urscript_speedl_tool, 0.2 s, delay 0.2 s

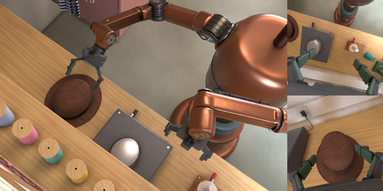R -177 1548 677, -47 59 -66, -81 0 58, 138. L 253 1219 302, 0 100 0, 82 0 -58, 138. Camera 1650, 8 92 37, 100 -9 0

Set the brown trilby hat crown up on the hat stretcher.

speedl(in_tool([-0.012, 0.002, 0.070, 0.00, 0.00, 0.00]), a=5) # right
rq_move(0) # right
speedl(in_tool([0.000, 0.000, 0.000, 0.00, 0.00, 0.00]), a=5) # left
rq_move(0) # left
